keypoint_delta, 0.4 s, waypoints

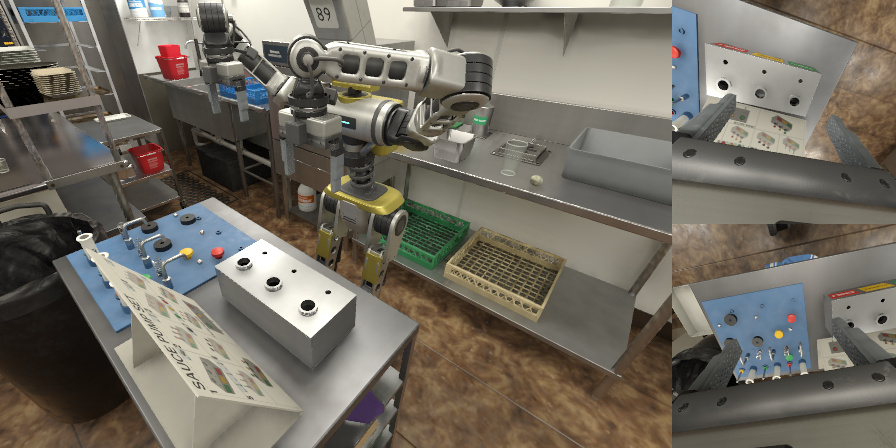R -278 229 873, 0 100 0, 78 0 -63, 110. L -47 273 578, 0 100 0, 78 0 -63, 110. Base. Camera 646, 0 55 83, 100 0 0

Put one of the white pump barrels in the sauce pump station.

R500500500500500500500500500 L500500500500500500500500500 B498500642
